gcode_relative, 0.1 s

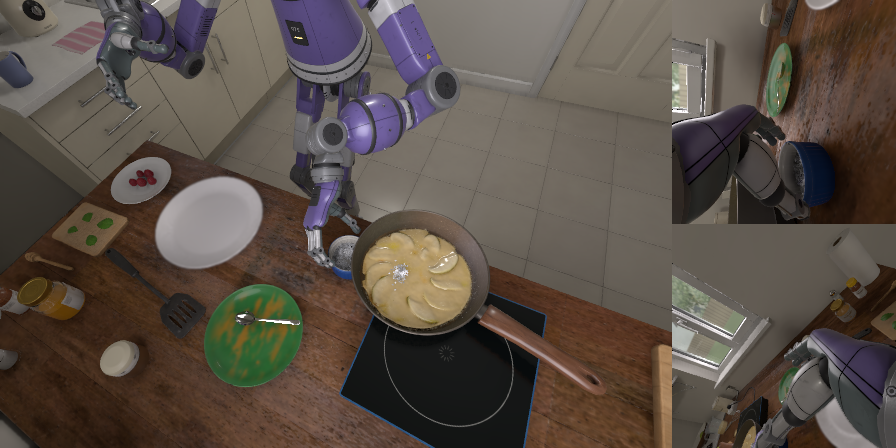R 461 -68 1195, 16 98 -11, 95 -18 -26, 96, tips 15 -12 123, 21 106 124, 4 106 125, -13 107 122. L 514 351 920, 17 62 -76, -97 26 0, 87, tips 16 4 124, 21 -98 126, 4 -99 125, -13 -96 121. Camera 777 532 1508, -44 -31 -85, -45 89 -9

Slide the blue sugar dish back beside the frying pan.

T2 G91 G1 X-3.1 Y-9.7 Z11.0 A-1.0 B-0.2 C0.0 S96.0
T2 M100 (thumb) 0.0 3.1 -0.5
T2 M100 (index) 0.0 -2.5 -0.5
T2 M100 (middle) 0.0 -2.9 0.0
T2 M100 (ring) 0.0 -4.0 -0.1
